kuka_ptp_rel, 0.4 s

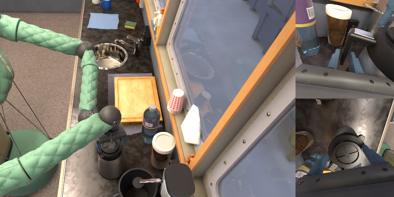R joints 89 69 -84 102 -90 95 108, 744 -501 225, -1 0 -100, -97 -26 1, 98. L joints 75 -3 -93 87 8 -62 -98, 794 -420 131, 81 -46 -38, -49 -87 0, 29. Torso joints 667. Camera 765 -1111 1199, 13 67 -73, 99 -12 7

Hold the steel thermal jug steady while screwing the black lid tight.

R: PTP_REL {A1 1.07, A2 0.15, A3 1.05, A4 0.25, A5 0.63, A6 1.31, A7 0.09}
L: PTP_REL {A1 0.12, A2 0.67, A3 0.06, A4 2.00, A5 0.00, A6 -1.31, A7 0.14}
